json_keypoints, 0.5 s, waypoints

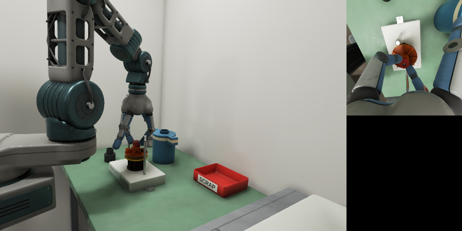R 448 -37 137, 0 0 -100, 36 -93 0, 21, tips 0 -20 158, 124 0 138, 0 20 158, -124 0 138. Base. Camera -60 -621 375, 75 63 -19, 65 -76 5
{"arm": {"points": [448.5, -36.9, 257.3, 440.9, -17.8, 137.3, 455.6, -56.3, 137.4], "thumb": [0.0, -20.0, 158.3], "index": [124.4, 0.0, 137.6], "middle": [0.0, 20.3, 157.8], "ring": [-124.3, 0.0, 137.9]}, "base": [0.0, 0.0, 0.000]}

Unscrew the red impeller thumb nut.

{"arm": {"points": [448.1, -36.5, 257.7, 436.6, -36.0, 137.6, 459.8, -37.7, 137.7], "thumb": [0.0, -6.8, 151.0], "index": [113.8, 0.0, 146.0], "middle": [0.0, 2.7, 148.4], "ring": [-114.9, 0.0, 146.1]}, "base": [0.1, 0.0, 0.000]}
